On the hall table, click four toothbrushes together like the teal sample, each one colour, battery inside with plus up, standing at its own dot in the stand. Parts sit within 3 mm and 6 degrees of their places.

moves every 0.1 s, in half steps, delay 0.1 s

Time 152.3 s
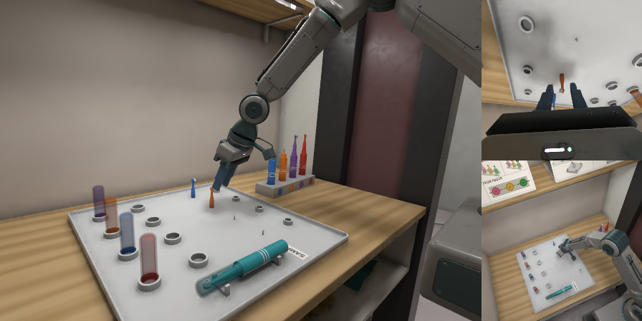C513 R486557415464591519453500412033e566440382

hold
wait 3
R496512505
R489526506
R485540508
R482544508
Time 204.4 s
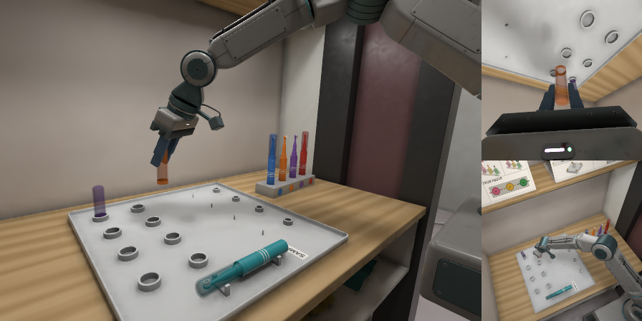C513 R454536396458590513469500405024e558446378

R585460573498522499500
R586462574500520500500
R585462573501518498500
R585462573501518498500
R585462573498518499500
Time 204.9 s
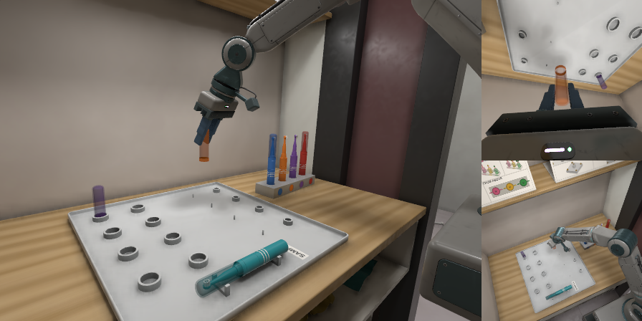C513 R474527413461590521452499412024e574432380

R585462573500518500500
R585462573500518500500
R585462573500518500500
R585464573498520499500
R585464573500522500500
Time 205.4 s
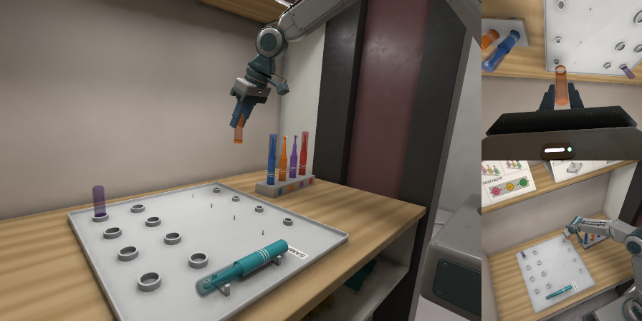C513 R496517432465590527439500421024e589425380

R585466573501526498500
R586468574501530498500e535486499
R586472574500532500500
R585480573500522500500
R582488568
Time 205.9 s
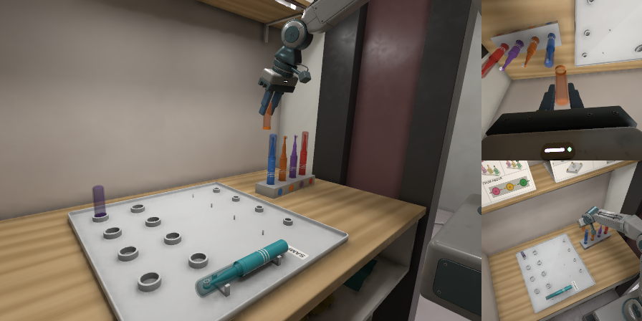C513 R521507453473590535421500439024e599421380

R568506559
R551520544
R527530524
R509528508
R502516501
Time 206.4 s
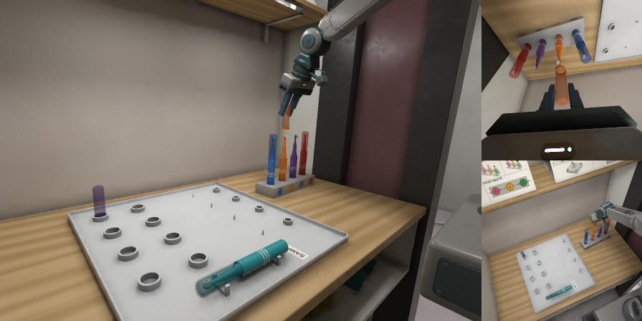C513 R536510466474590536418500442024e605421384

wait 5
R500500500
hold
hold
R499508502
R499516502
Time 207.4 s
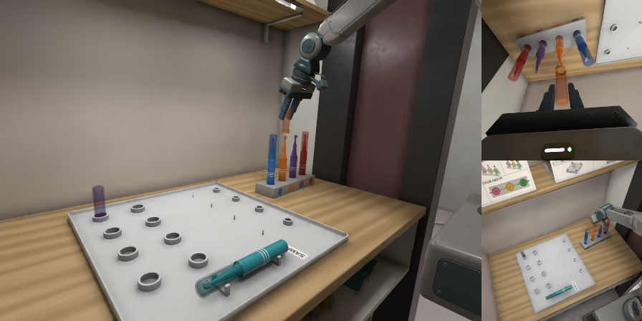C513 R536512467474590536418500442024e604421385

R499520502
R500522500
R501532498
R500546500
R500552500
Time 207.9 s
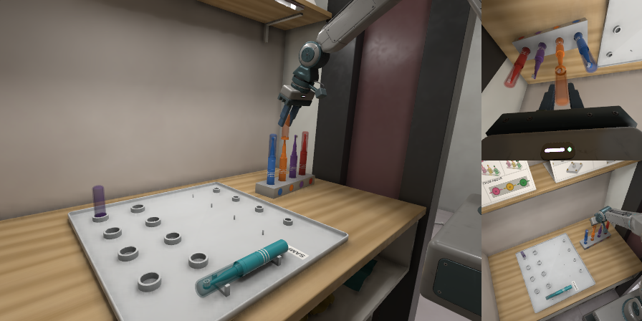C513 R536519467475590536418500442024e603423387

R500552500
R500552500
R500550500
R500542500
R501530498
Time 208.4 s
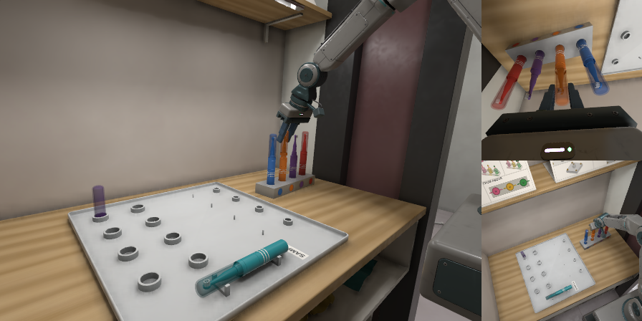C513 R536531467474590536418500442024e599427391

R501516498
hold
hold
R500504503
R500494503
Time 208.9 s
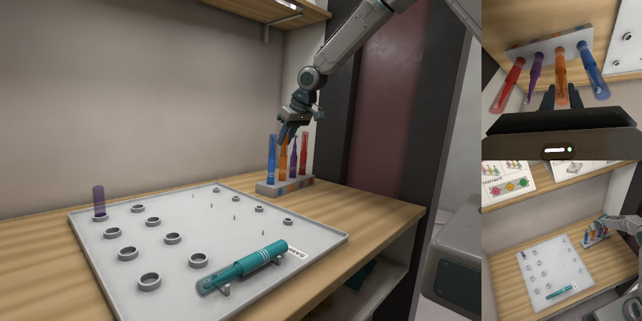C513 R536533466474589536418500442024e598427392

R500488503
R500484500
hold
R500496500
hold
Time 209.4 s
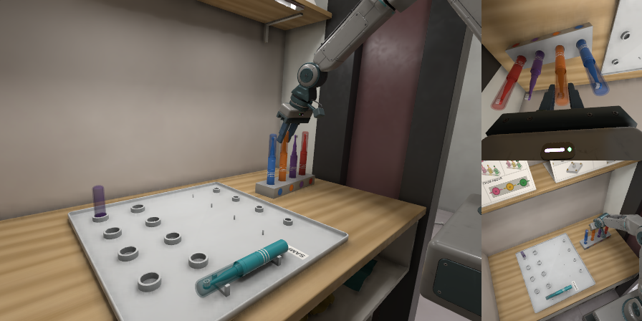C513 R536531467475590536418500442024e599427391

hold
hold
R500506500
R500512500
R500512500
R500508500
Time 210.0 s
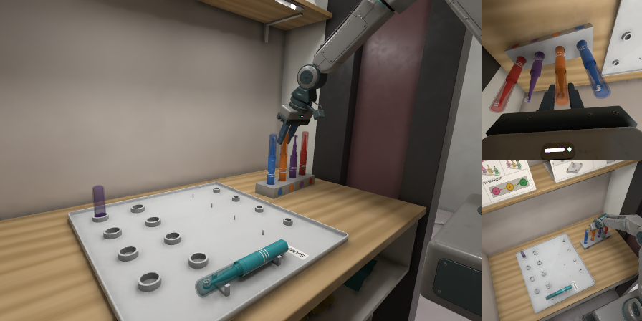C513 R536533467475590536418500442024e598427392

hold
R502504501500500500516
hold
hold
R500498500
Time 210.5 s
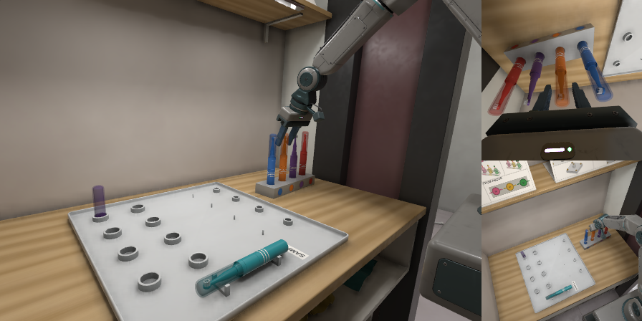C513 R536534467474590536418500442040e598428392

hold
hold
hold
R500480500
R500458500
R498434499
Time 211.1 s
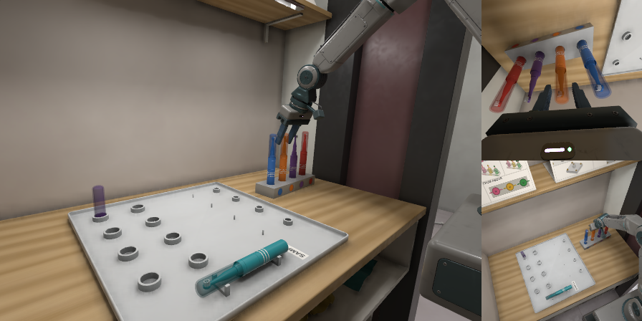C513 R536532467475590536418500442040e598427392

R497422495
R477430483
R457450471
R433478455502494501500
R419500446503486505500
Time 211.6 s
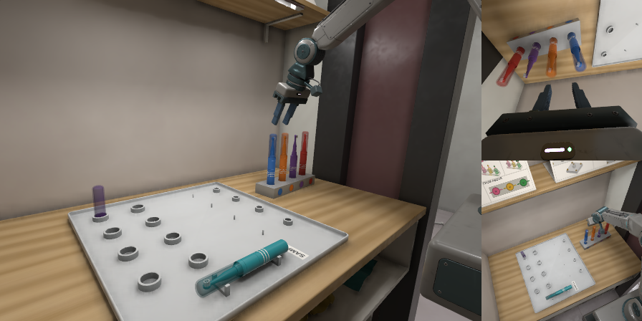C513 R530515463474590536418500442040e601423385

R412516443505480507500
R409524440505478510504e473512503
R408528439505478510500
R410528439505480507500
R409530440505482507500
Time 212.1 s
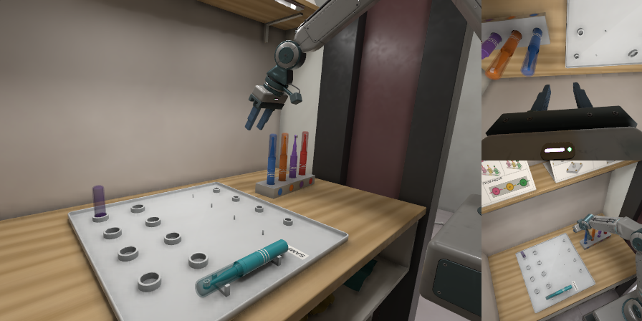C513 R509519449463586534429498430044e593424384

R409530440505484507500
R410530439505484507500
R410530439505484507500
R410530439505484507500
R410530439503484508500
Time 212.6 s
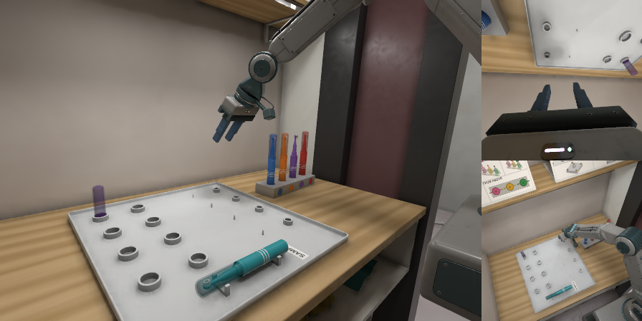C513 R483528431453582531442497419044e579430381

R412530440505482507500
R412530440505482507500
R409530440505484507500
R410530439505484507500
R409530437505484507500
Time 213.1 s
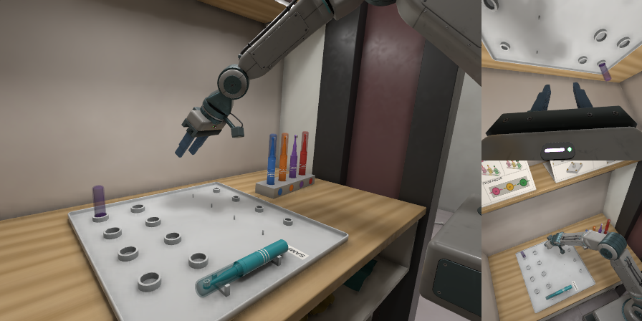C513 R462535417445579527454498411044e564439377

R412528440503482508500
R412528440505478510500
R415528442506474511500
R415530445506480508500
R420530449503488505500
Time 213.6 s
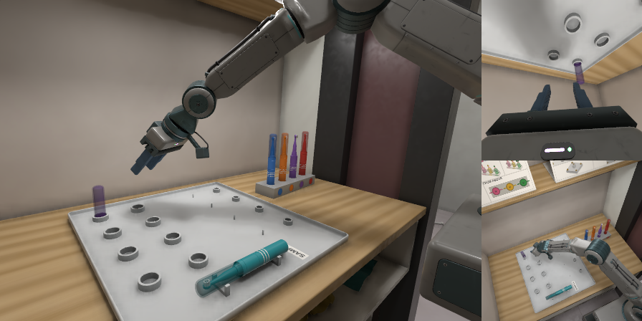C513 R439543401435574519471499404044e550453374

R430530458
R445528471
R461522487
R476518498
R490510502
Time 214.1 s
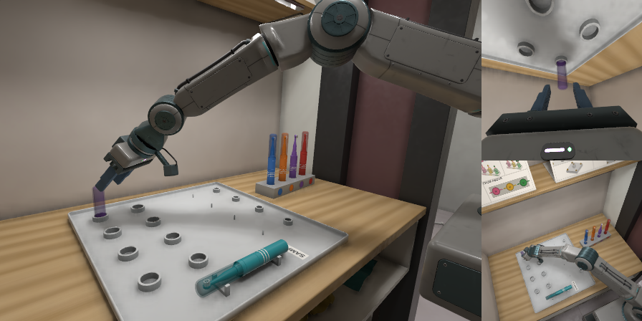C513 R422551392433572517476500403044e540469370

hold
hold
hold
hold
R487510502
R475524505
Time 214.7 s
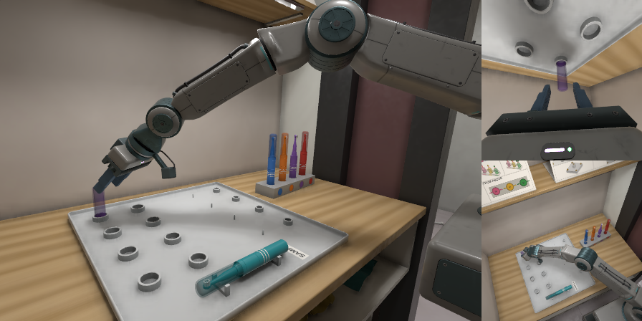C513 R421552392432572517476500403044e539471370

R468536507
R465536507
R474528506
R480520504
R490508502
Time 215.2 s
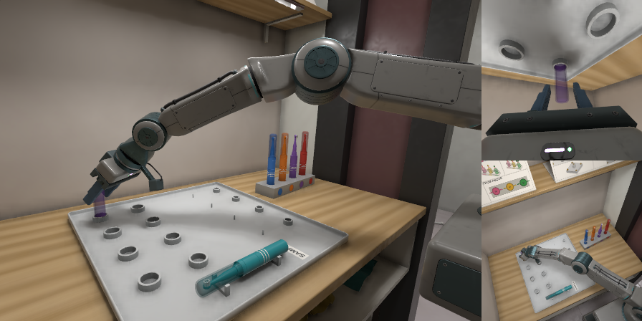C513 R413560394433572517476500403044e535486371

hold
hold
R500500500500500500460
R500500500500500500460
R500500500500500500461
hold
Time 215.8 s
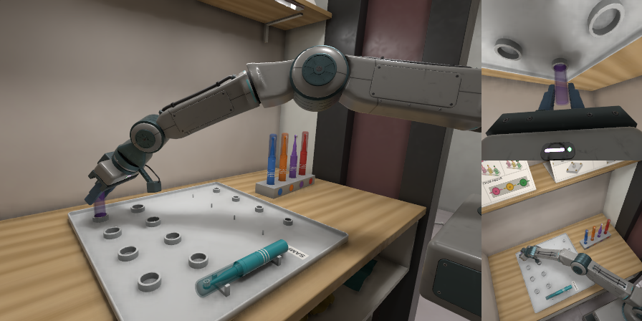C513 R412561394432572517476500403024e534489371

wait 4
R502480501
R506458502
R522436514
R543428527e538410533
R567430542e551396544
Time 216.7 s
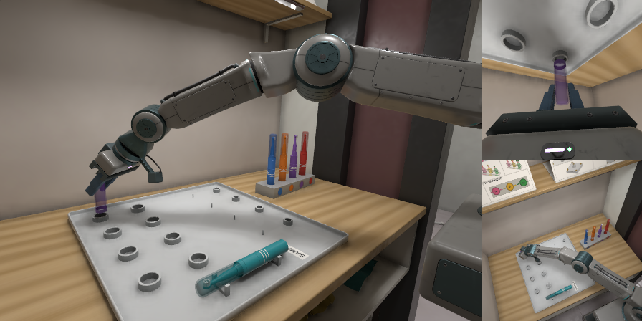C513 R414554395432572517476500403024e536482372

R580438548e560396538
R586448553498510499500e556402514
R589454559498522499500e550408491
R592458561500526497500
R592460561501526498500
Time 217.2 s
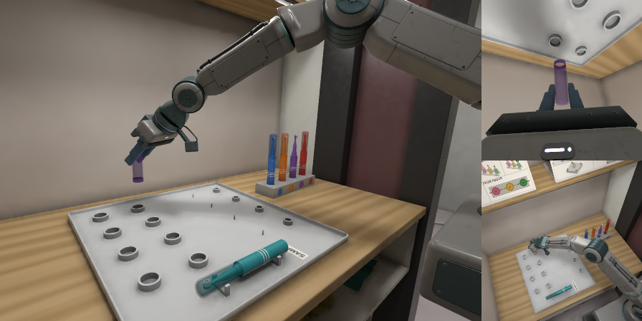C513 R431540406433572520471499404024e550456377

R592462561500524500500
R592462561500522500500
R594464563498518499500
R594464560498518499500
R594466560500516500500
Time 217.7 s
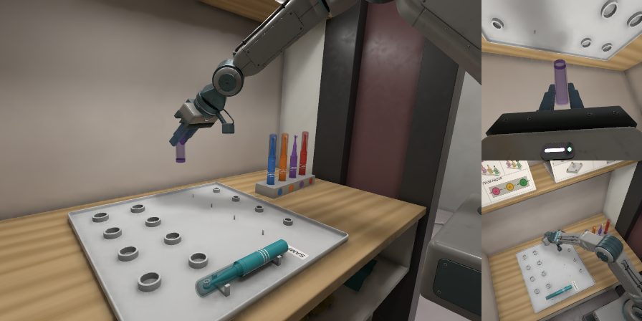C513 R455529422439572533452500412024e562439373

R592464558501516498500
R594466560501516498500
R592464558500516500500
R594464560500516500500
R594464560498518499500
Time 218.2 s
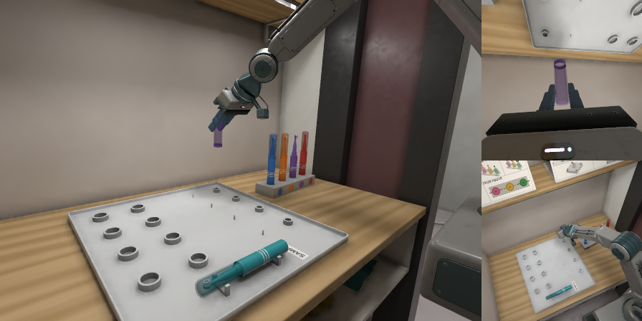C513 R480520437444572542440500420024e577428373

R594466560498516499500
R592466558500516500500
R594466560500518500500
R594466560500520500500
R597468560501522498500
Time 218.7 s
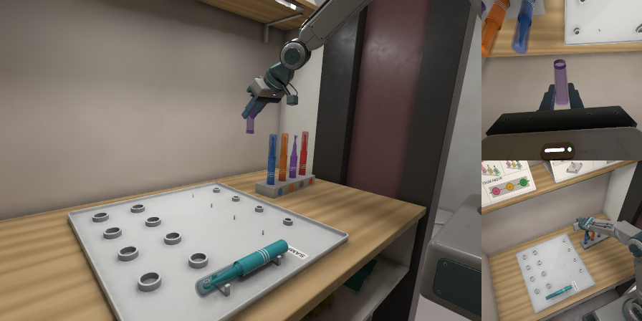C513 R507510454452572550427499431024e592421375

R597470560501526498500
R597474560500526500500
R595480561500524500500
R594492560500516500500
R586504553
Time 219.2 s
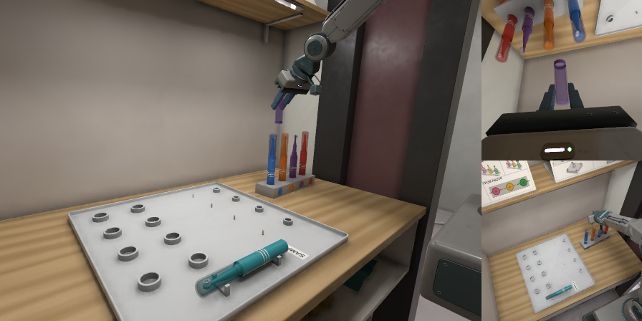C513 R532503470464572560414500448024e601418373

R567522542
R546538529
R521540515
R506530505
R500516500
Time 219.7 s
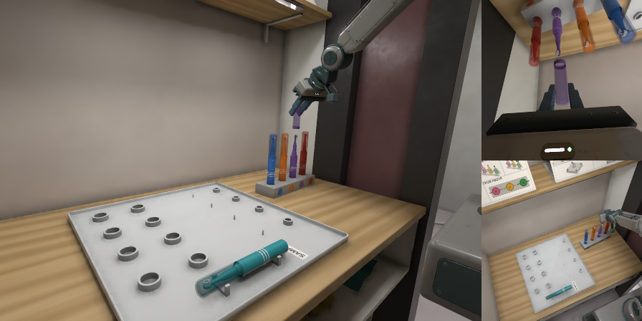C513 R547509479466572560413500451024e607419380

hold
hold
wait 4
R500506500
R500514500
R500520500
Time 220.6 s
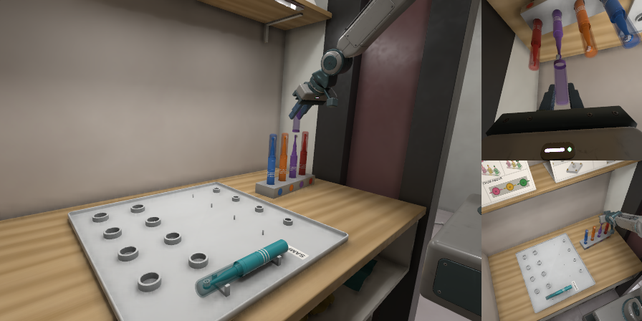C513 R547511479466572561413500451024e606419381

R500522500
R500532500
R502544501
R500552500
R500552500
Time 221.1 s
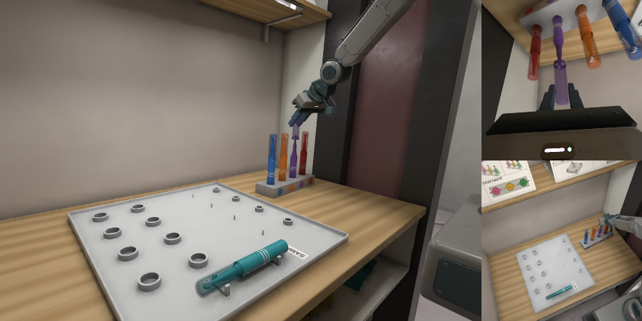C513 R547519479466572561413500451024e602422384

R500552500
R500550500
R500542500
R500530500
R503516500
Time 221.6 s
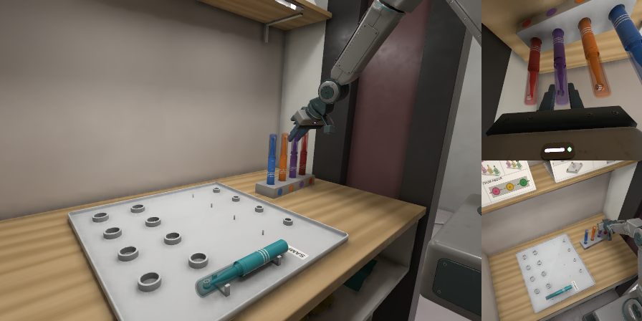C513 R547531480466572561413500451024e596426389

hold
hold
R500504500
R500494500
R500488503
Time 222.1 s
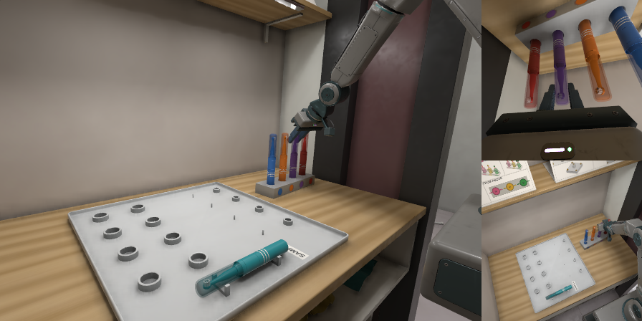C513 R547532479465571561413500451024e595426389

R502484501
R500488500
hold
hold
hold
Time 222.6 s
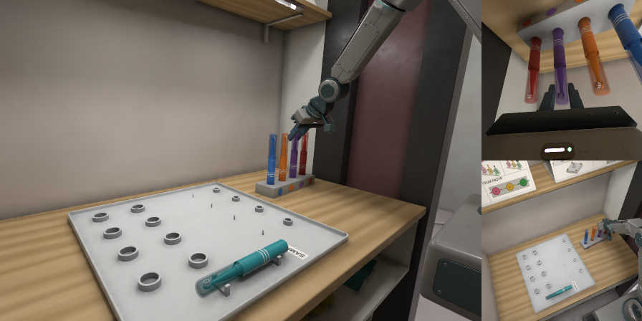C513 R547530479466572560413500451024e597425388

hold
R502506501
R502512501
R500514500
R500510500
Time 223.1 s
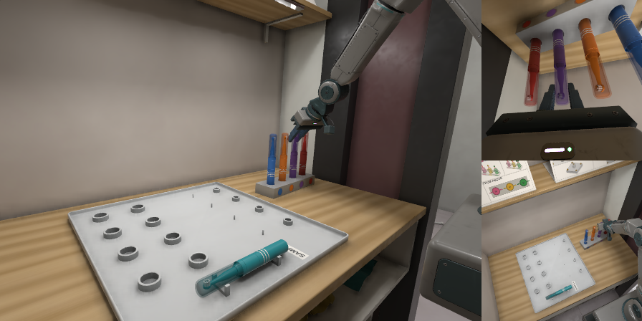C513 R547532480466572560413500451024e596426389

hold
R502502501500500500516
hold
hold
hold
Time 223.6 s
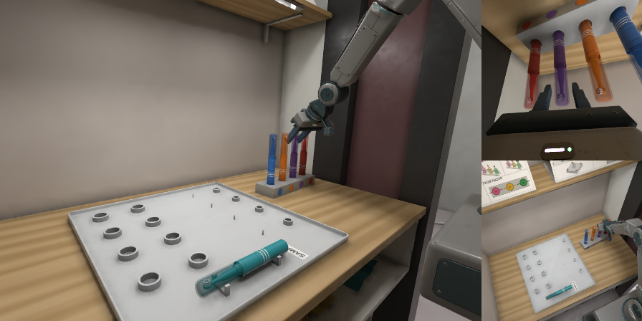C513 R547533480466572560413500451040e595426389

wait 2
R501480498
R501456498
R503428497
R504412495
R509416489
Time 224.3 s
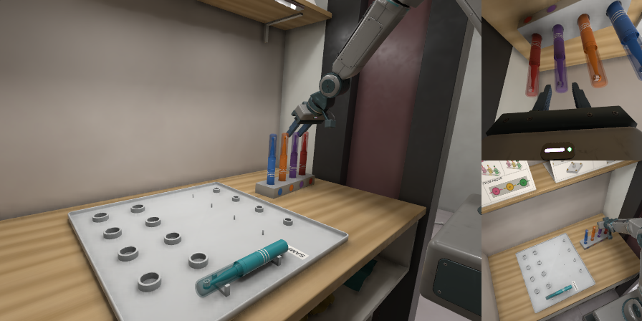C513 R548524479466572561413500451040e600423386

R517432483
R514454483
R510472488
R505488494
hold
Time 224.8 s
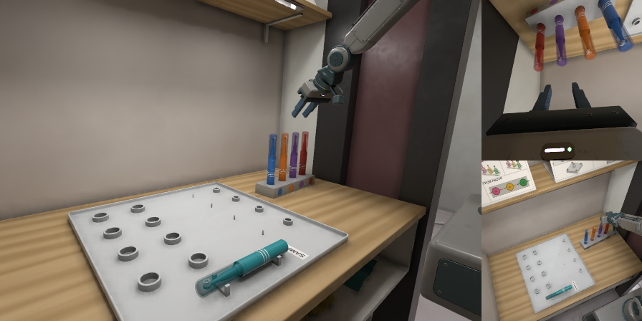C513 R551508476466572561413500451040e609417377

hold
R499500502
hold
R500500500
hold
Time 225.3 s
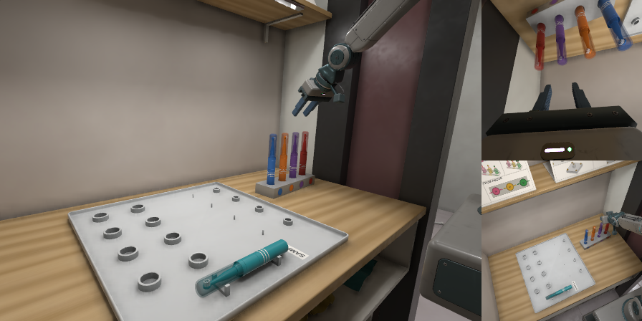C513 R551508476466572560413500451040e610417377

hold
hold
hold
hold
hold
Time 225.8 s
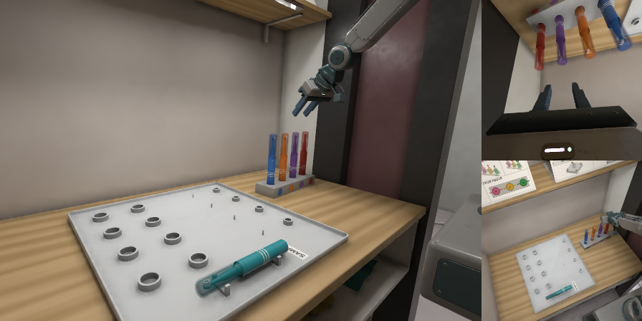C513 R551508476466572560413500451040e610417377

done
